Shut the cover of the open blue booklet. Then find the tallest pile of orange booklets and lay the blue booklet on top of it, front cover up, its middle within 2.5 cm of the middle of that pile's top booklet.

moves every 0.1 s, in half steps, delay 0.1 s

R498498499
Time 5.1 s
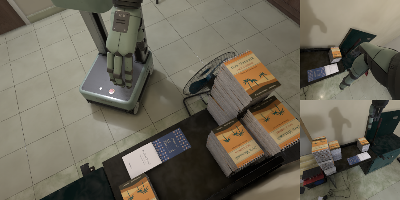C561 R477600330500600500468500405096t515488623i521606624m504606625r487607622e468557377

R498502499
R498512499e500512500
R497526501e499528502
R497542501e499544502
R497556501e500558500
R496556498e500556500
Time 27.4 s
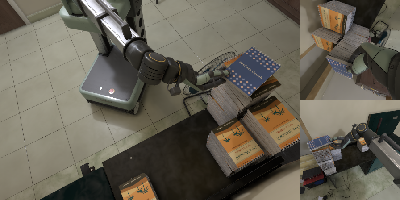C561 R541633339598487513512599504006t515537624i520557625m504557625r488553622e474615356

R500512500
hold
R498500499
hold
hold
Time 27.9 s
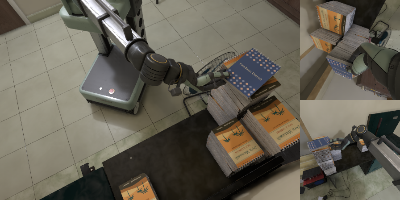C561 R542635339598488512512599504006t515537624i520557625m504557625r488553622e474617356

Rt500513495i500492497m500496498
Rt500501500i500500501m500500501
Rt500499500i500501500m500501500r500501500
hold
Rt500501499i500501499m500501499r500502500
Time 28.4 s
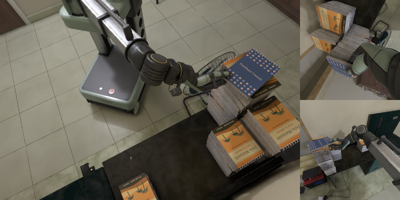C561 R542635339598487512512599504010t515533624i520558625m504558625r488553622e475617356

Rt500501499i500502500m500502500r500502500
Rt500497499i500505500m500505500r500506500
Rt500495500i500505500m500505500r500509500
Ri501503500r500509500
Ri501502500
R488498497t500497500i501504500m500504500r500506500
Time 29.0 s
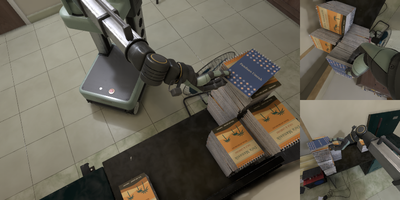C561 R542635339598487512512599504020t515529624i520564625m503563625r488563622e474617356

R474498491t500494500i500507500m500507500r500507500
R457496483t500497500i500503500m501504500r500503500
R448494479t500496500i500504500m501505500r500504500
R441488476t501494500i500506500m500506500r500506500
R432480472t501491500i500510500m500509500r500510500
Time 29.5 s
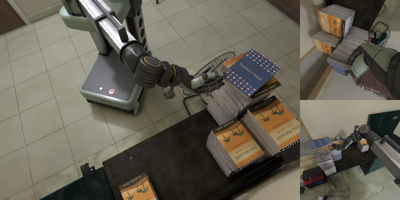C561 R535634336598487512512599504031t514524624i521570625m504570625r488570622e467616353

R426474469t500489500i500511500m500511500r500511500
R430474471t500490500i500510500m500510500r500510500
R446478478r500506500
R468486488
hold
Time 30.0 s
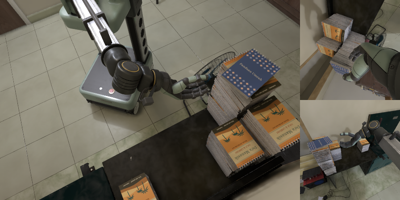C561 R522630330598487512512599504059t515510624i521584625m504584625r488584622e457613349

hold
hold
hold
hold
hold
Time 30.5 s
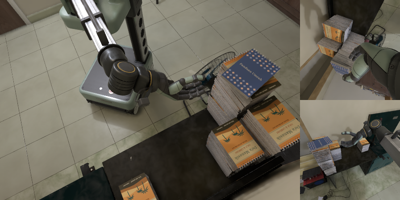C561 R521630330598487512512599504060t515510624i521584625m504584625r488585622e456612349

hold
hold
hold
hold
hold
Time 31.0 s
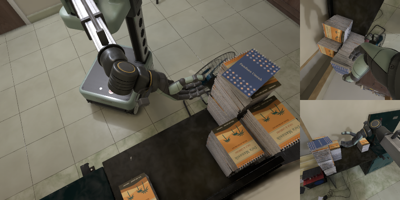C561 R521630330598487512512599504060t515510624i521584625m504584625r488585622e456612349

done
